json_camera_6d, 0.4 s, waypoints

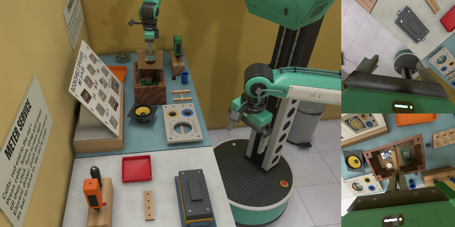R -105 -318 1479, -3 77 64, -2 -64 77, 8. L 227 73 877, 1 76 65, -60 -51 61, 110. Base. Camera 963, -1 -76 -65
{"right": {"position": [-0.105, -0.318, 1.479], "rotation": [-0.999, -0.009, -0.033, -0.020, -0.636, 0.771], "gripper": 0.008}, "left": {"position": [0.227, 0.073, 0.877], "rotation": [-0.799, 0.401, -0.449, -0.602, -0.515, 0.611], "gripper": 0.110}, "base": [0.000, 0.000, 0.000]}

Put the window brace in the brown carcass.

{"right": {"position": [-0.120, -0.313, 1.487], "rotation": [-0.994, 0.077, -0.075, -0.107, -0.648, 0.754], "gripper": 0.000}, "left": {"position": [0.226, 0.073, 0.877], "rotation": [-0.799, 0.400, -0.449, -0.602, -0.515, 0.610], "gripper": 0.110}, "base": [0.000, 0.000, 0.000]}
